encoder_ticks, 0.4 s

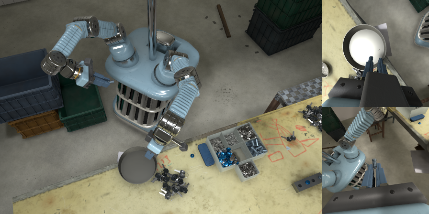R joints -32 45 -11 42 38 111 86, 471 85 127, -48 57 -67, 76 65 1, 11. L joints 29 40 51 35 -39 99 -92, 619 396 54, 24 -23 -94, -97 -7 -23, 16. Torso joints 251. Camera 942 622 1028, -46 -26 -85, -51 86 1
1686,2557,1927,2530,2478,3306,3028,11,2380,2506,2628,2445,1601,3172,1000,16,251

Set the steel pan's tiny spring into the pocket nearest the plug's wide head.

1686,2556,1927,2535,2478,3304,3025,8,2388,2477,2608,2515,1620,3102,1222,16,252
